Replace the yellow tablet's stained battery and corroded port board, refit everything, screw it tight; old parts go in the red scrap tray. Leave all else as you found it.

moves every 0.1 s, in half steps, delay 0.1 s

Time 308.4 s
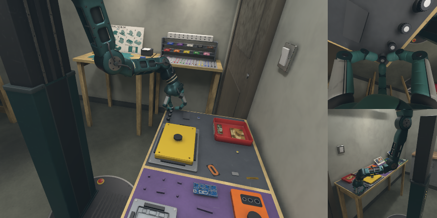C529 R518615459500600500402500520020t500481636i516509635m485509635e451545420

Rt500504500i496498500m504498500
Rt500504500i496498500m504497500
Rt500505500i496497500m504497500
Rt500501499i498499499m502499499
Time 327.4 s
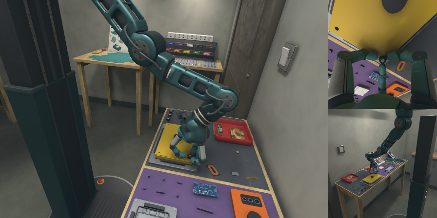C529 R528610364500600501599500514024t500479637i518510636m482510636e487529389

R498500502498390500500
R498500500498390500500
R498500500500388500500
R498500500500388500500
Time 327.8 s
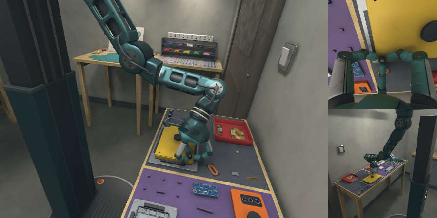C529 R528610364500600500559500581024t500479637i518510636m482510636e475538396

R498500500500390500500
R498500500500390498500
R498500500500390498500
R498500500500390500500
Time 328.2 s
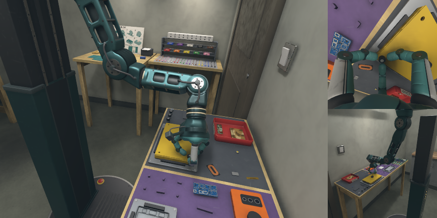C529 R528610365500600500473500596024t500479637i518510636m482510636e460544399

R500500500500396500500
R500500498500406498500
R501500496500438498500
hold
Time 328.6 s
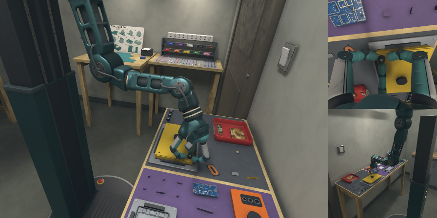C529 R528610365500600500423500564024t500479637i518510636m482510636e453546400

hold
R498500500500500500500
hold
hold
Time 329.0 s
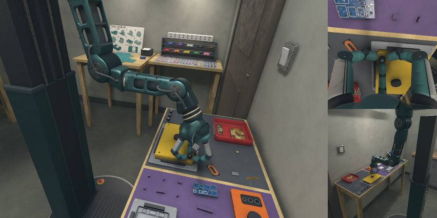C529 R528610364500600500420500560024t500479637i518510636m482510636e453546400

R500500500t500503500i498499500m502499500
Rt500505500i496498500m504497500
Rt500505500
Rt500505500i496498500m504497500
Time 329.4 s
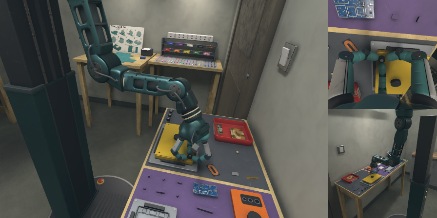C529 R528610364500600500420500560017t500484637i515509636m485508637e453546400

Rt500499500i496498500m504497500
Ri496498500m501500500
Ri496498500
Rt500504498i497498498m504498497
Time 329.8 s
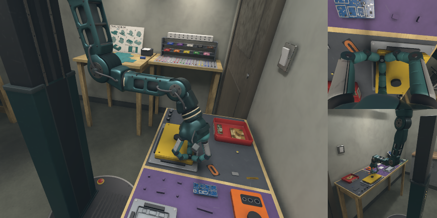C529 R528610364500600500420500560014t500483637i512507637m487508637e453546400

Rt500507496i494497495m508496495
Rt500506497
R500500500500504500500t500505497i494497495m508496495
R500500500500536500500
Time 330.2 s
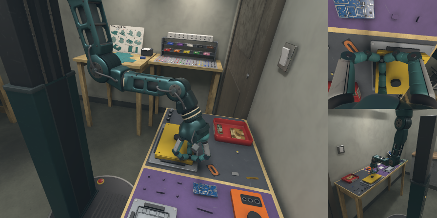C529 R528610364500600500420500561011t500485636i511506636m488507636e453546400

R500502502500574500500
R500500502500600500500
R500500500500612500500t500506496i493496495m509495494
R500500500500616500500t500507496m510495493
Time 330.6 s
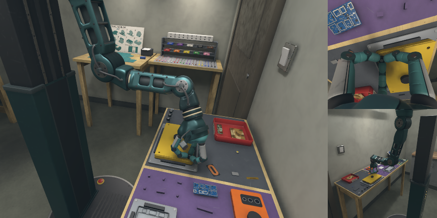C529 R528610365500600500462500593011t500485636i511506636m488507636e460544400

R500500500498616500500i492495494m511494492
R500500500500616502500m511494492
R500500498500618502500m511494492
R500500498500618500500m511494492
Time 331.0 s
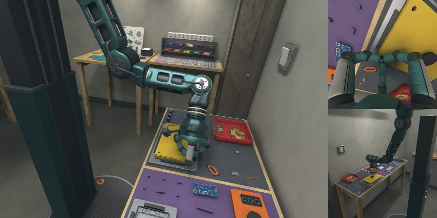C529 R528610365500600500544500590011t500485636i511506636m488507636e475538396

R500500498500616500500
R500500498502616500500
R498500498502616502500
R498500498500616502500
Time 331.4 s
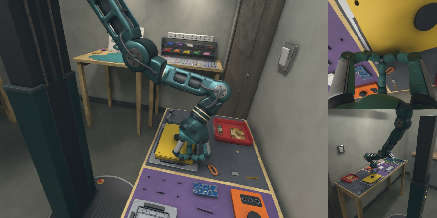C529 R528610365501600500596500528011t500485636i511506636m488507636e487528388

R498500498500618500500
R496500499502618500500
R496500499502618498500
R496500501502616498500
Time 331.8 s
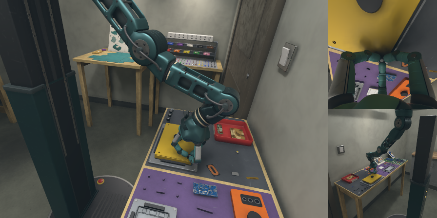C529 R528610364500600500585500447011t500486636i511506636m488507636e488525381

R496500501502616498500
R496502501502618498500i491496494m512495492
R496502501500618498500i491496494m512495492
R496500501500618498500i491496494m512495492
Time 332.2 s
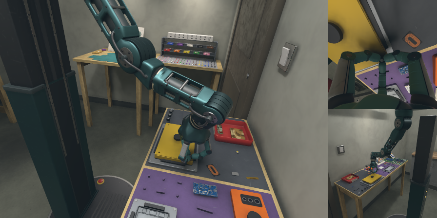C529 R528610364500600499508499400011t500486636i511506636m488507636e476533381

R497500503500618498500i491496494m512495492
R497502503502618498500i491496494m512495492
R497502503500618498500i491496494m512495492
R497502503500618498500i491496494m512496492
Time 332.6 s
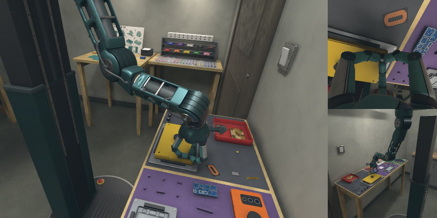C529 R528610364499600500439500421011t500486636i511506636m488507636e463541388

R498502502497618497500i491496494m512496492
R498500502497614497500i491496494m512496492
R498500502497606497500i491496494m512496492
R498500502498588498500i491496494m512496492
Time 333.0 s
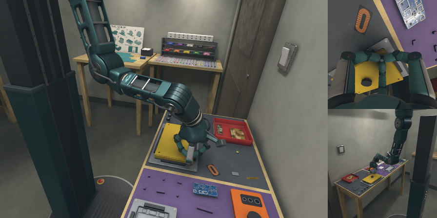C529 R528610364499600501400499500011t500485636i511506636m488507636e453545396

R500500502498550498500i491496494m512496492
R500500502497518497500i491496494m512496492
Ri491496494m512496492
Ri491496494m512496492
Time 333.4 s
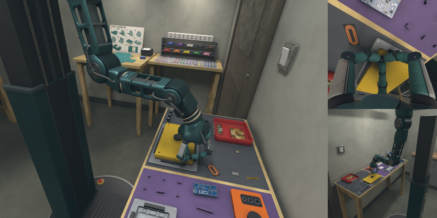C529 R528610364500600500403500522011t500485636i511506636m488507636e452546398

R500500500500498500500t500505497i494498496m508497495
R500500500500492500500t500501499i498499499m502499499
R500500500498482500500t500499500i501500500m499500500
R500500502498464498500t500498500i501501500m499501500
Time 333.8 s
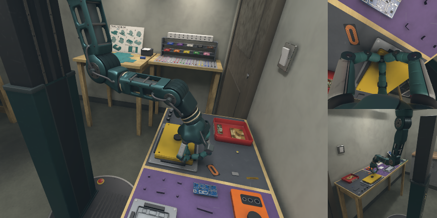C529 R528610364500600500401500516012t500484636i512507636m488507637e452546398

R500500502500444500500t500498500i502501500m498501500
R500500500500418500500t500498500i502501500m498501500
R502500498500400500500t500495500i505503500m495503500
R502500498500390498500i506503500
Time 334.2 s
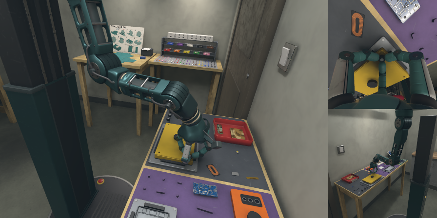C529 R527610365500600500404499472017t500482637i514508636m486508637e456544394

R502500498502388500500t500498500i504502500
R502500498502388500500
R502498498500388500500t500501500
R502498500500388500500
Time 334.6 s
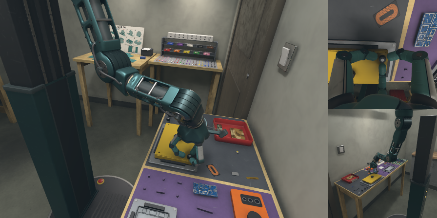C529 R527610364501600500462500407025t500479637i518511636m482510637e467539385

R502498502500390500500
R500498500500390502500
R500500500500390502500
R502500500500388500500
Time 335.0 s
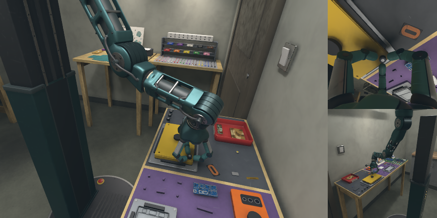C529 R527610364500600500531500405025t500479637i518511636m482510637e481530380

R500500502500388500500
R500498502500390500500
R500498502500390500500
R500500502500388502500
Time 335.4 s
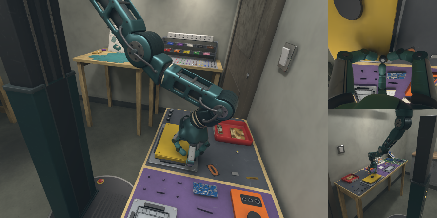C529 R528610364501600500590500455025t500479637i518511636m482510637e489525383

R500500502498388500500
R500500502498390500500
R498500500500390500500
R500500500500388500500
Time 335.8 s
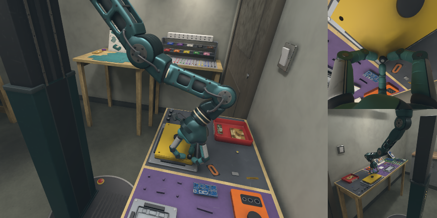C529 R528610365500600501590500543025t500479637i518511636m482510637e484531391

R498500500498390500500
R498500500498390500500
R498500500500390500500
R498500500500388500500
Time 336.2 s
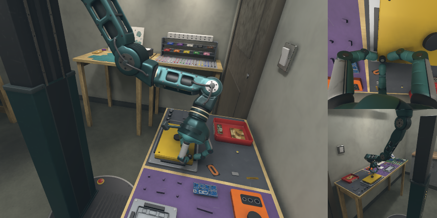C529 R528610364500600500542500591025t500479637i518511636m482510637e471540397

R498500500500388500500
R498500500500390500500
R498500500500392498500
R500500500500396498500
